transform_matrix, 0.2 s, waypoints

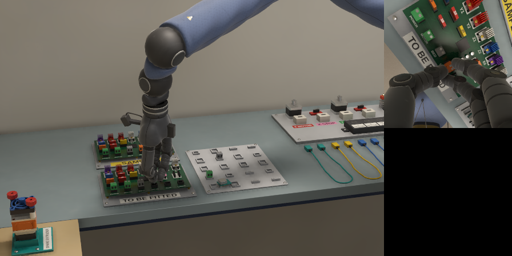R 832 69 50, 12 -11 -99, 19 -97 13, 0, tips 0 -11 174, 15 15 178, -15 -2 173. Base. Camera 6 1234 774, 48 -79 -39, -85 -52 -1
matrix: 0.975 0.189 0.119 0.832 0.203 -0.973 -0.112 0.069 0.095 0.133 -0.987 0.050; gripper: 0.000; thumb: 0.000 -0.011 0.174; index: 0.015 0.015 0.178; middle: -0.015 -0.002 0.173
base: 0.000 0.000 0.000

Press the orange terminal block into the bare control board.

matrix: 0.975 0.190 0.119 0.832 0.203 -0.973 -0.111 0.069 0.095 0.132 -0.987 0.050; thumb: 0.000 0.014 0.161; index: 0.015 -0.016 0.162; middle: -0.015 -0.014 0.165
